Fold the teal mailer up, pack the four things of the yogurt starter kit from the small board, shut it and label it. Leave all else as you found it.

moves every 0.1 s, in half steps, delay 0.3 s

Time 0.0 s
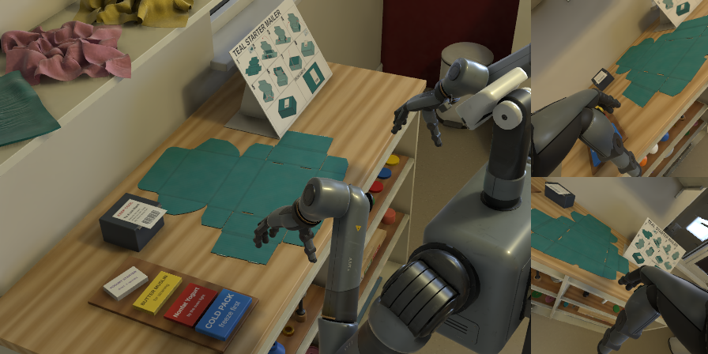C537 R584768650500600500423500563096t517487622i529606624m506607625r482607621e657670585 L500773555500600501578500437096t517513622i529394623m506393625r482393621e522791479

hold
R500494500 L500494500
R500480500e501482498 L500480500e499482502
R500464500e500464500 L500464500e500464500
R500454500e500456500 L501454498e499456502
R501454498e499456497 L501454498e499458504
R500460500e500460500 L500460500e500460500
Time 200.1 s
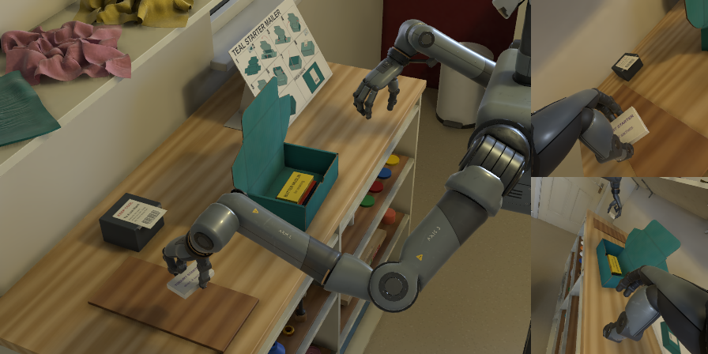C537 R564775691494600496414493450064t517507624i527586625m506587624r484587621e665764686 L447779542498600501577502436049t516487623i526421625m506421625r487458557e548753501

L558504573500492500500
L560504580500492500500
L565504584500492500500
L569504587502492501500
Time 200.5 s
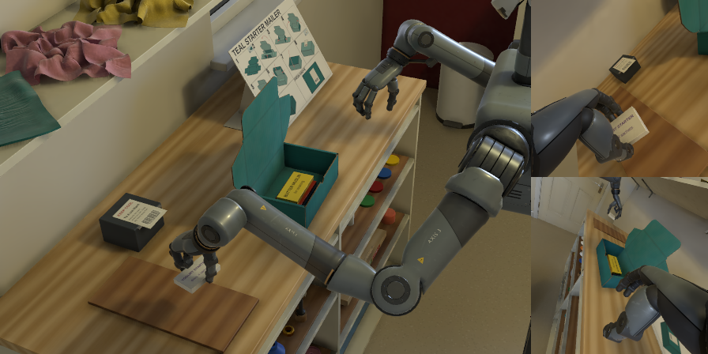C537 R565775691494600496414493450064t517507624i527586625m506587624r484587621e665764686 L455779552498600501579502439049t516487623i526421625m506421625r487458557e552757501

L570504590502492501500
L573502593500492500500
L574502597500492500500
L568502602500492500500
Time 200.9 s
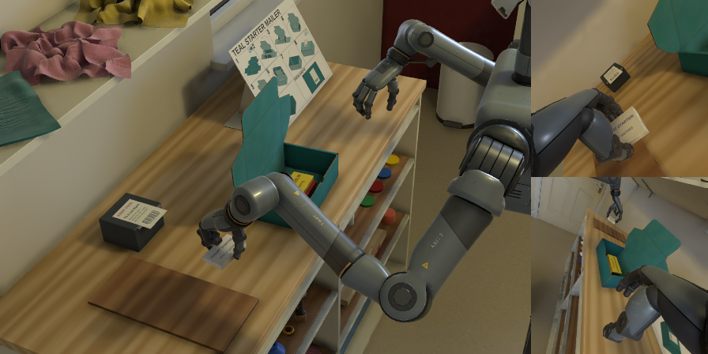C537 R565775691494600496414493450064t517507624i527586625m506587624r484587621e665764686 L468780569498600501583502444049t516487623i526421625m506421625r487458557e557764505

L560502608500492500500
L554500614500492500500
L549500616502494501500
L545500615502494501500
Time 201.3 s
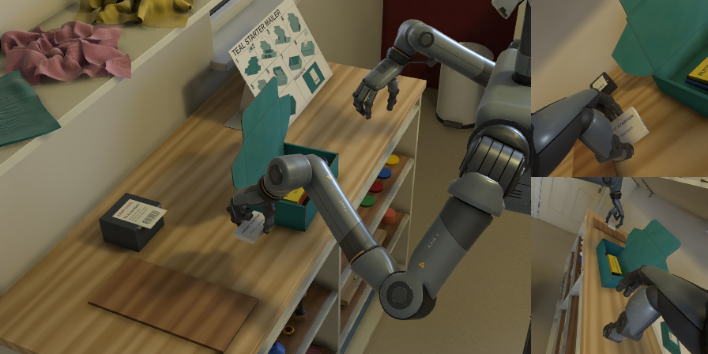C537 R565775691494600496414493450064t517507624i527586625m506587624r484587621e665764686 L483781591498600501586502449049t516487623i526421625m506421625r487458557e557769515

L544498613500494500500
L542498610500494500500
L541500608502494501500
L539504601502494501500
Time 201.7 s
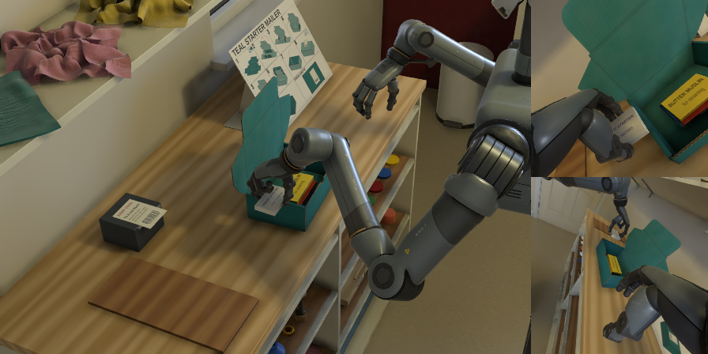C537 R565775691494600496414493450064t517507624i527586625m506587624r484587621e665764686 L494781619498600501589502455049t516487623i526421625m506421625r487458557e553771533

L534520589502494501500e496488564
L527542574e486482537
L514564542e493492510
L503574511500500500500e506506494
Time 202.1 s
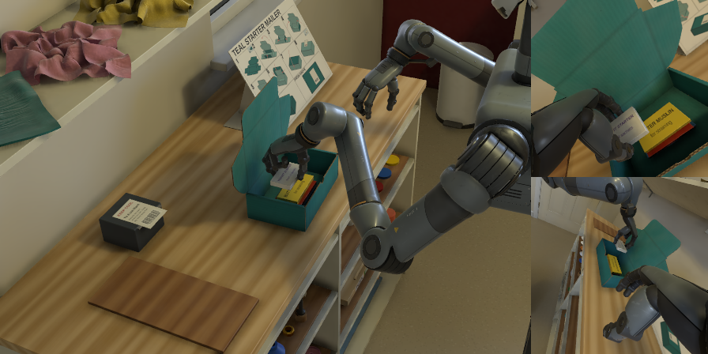C537 R565775691494600496414493450064t517507624i527586625m506587624r484587621e665764686 L503783642498600501591502459049t516487623i526421625m506421625r487458557e552769550

L499558497
L501532498
L501516498
L500508500
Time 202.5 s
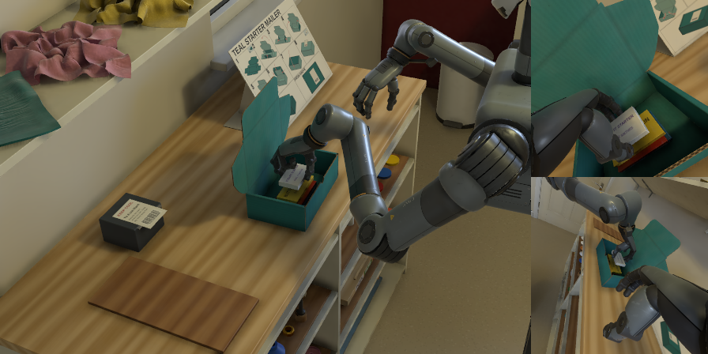C537 R565775691494600496414493450064t517507624i527586625m506587624r484587621e665764686 L504796648498600500592502460049t516487623i526421625m506421625r487458557e552769551

L500504500
hold
hold
hold
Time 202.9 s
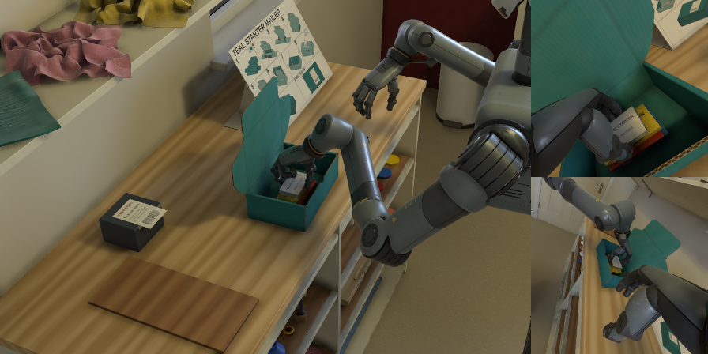C537 R565775691494600496414493450064t517507624i527586625m506587624r484587621e665764686 L504799648498600501592502460049t516487623i526421625m506421625r487458557e552769551

Ri500501500
Rt500495500i501506501m500503501r501493499
Rt500488500i501513501m500509501r502474490
Rt500483499i501513500m500515501r503457467
Rt500486498i501512498m500516500r502464452
Rt500492498m500510499r501483460
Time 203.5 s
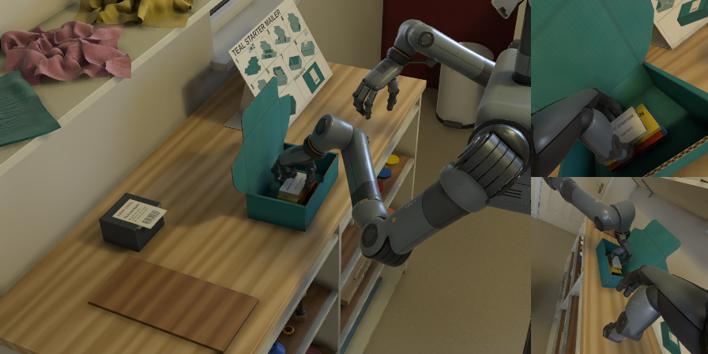C537 R565775691494600496414493450075t517501624i528595626m506591625r485575618e665764686 L505799648498600501592502460049t516487623i526421625m506421625r487458557e552770551

hold
hold
Rr500500498
hold
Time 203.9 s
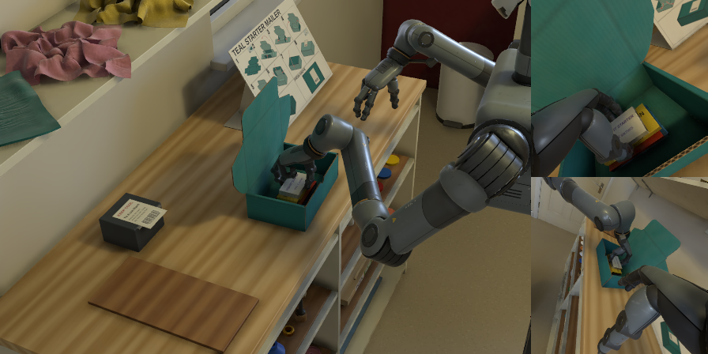C537 R565775691494600496414493450096t517488622i529604624m506606625r487540569e665764686 L505799648498600501592502460049t516487623i526421625m506421625r487458557e552770551

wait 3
R483490501492512499500t500509502i500498501m500498500 Lt501487499i500507500m500506499
R466478502486526498500t500514502i499493501m500492500 L500494500t500495500i500503500m500503500
R455474502482532496500t500517501i499489500m500488500 L501464498t500501500i500499500m500499500
R451472501480536496500t500512500i499489500m500488500 L499430496t501496500i500502500m500502500r500502510
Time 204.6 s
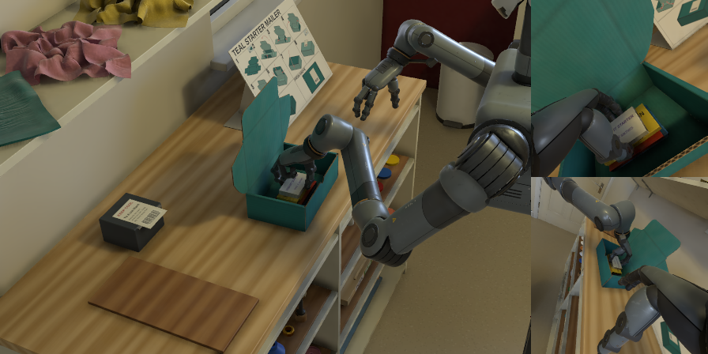C537 R563774691494600494412492454096t517489622i529604624m506606625r487540567e664765687 L505799648498600501592502460050t516487623i526421625m506421625r487458557e552770551

R449470501478538497500t500511500i499490500m500488500 L495414482505500497500t501487499i500506499m500505499r500502508
R449468502478540497500t500512500i499488500m500488500 L489412461510498495500t502480498i499510499m500509498r500500503e485492476
R447466502478542497500t500511500i499489500m500488500 L479422434515498492500t501478497i499510499m500510498r500500497
R443466501476542496500t500506500i499490500m500488500 L471434415521500488500i499510499r500500497
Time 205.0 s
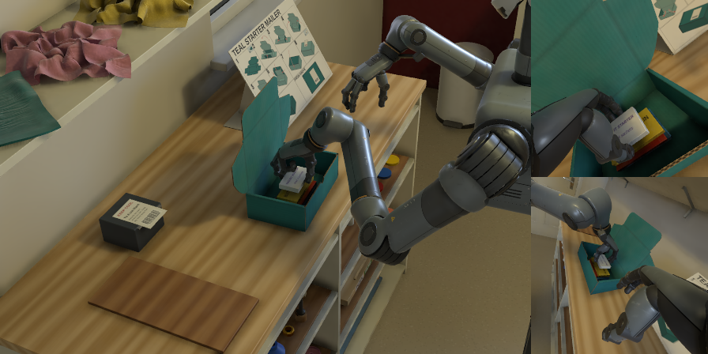C537 R553768691494598481402490480067t517507624i527590625m506591625r487540567e655765689 L504786646499600503592502460051t517488624i527420625m506420625r487460564e550768551

R441466502476542496500t500503500i500495500m500493500 L466442403523502486500r500500497
R438466503476542496500t500502500i499494500m500495500 L463442398526500485500t502480497r500500497
R433466506480538498500t500503500m500497500 L462442395526500485500
R429470511484530497500t500502500 L461444399525500487500r500499498
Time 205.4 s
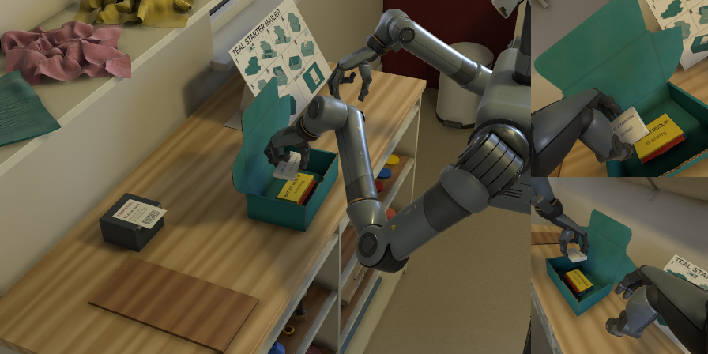C537 R542762691490594468401493510044t517517624i526578625m506578625r487540567e644765691 L500772632505599515592502460049t516486624i526421625m506421625r487460561e550769538

R429474517488522498500t500508499i500495499m500495499r500501498 L448444414525500487500
R431478520494514500500t500501500i500500499m500499500r500501500 L432446436521500488500
R433482520497506501500i500501500r500500501 L421458479513500492500t503480497r500499499
R434486521 L414470519
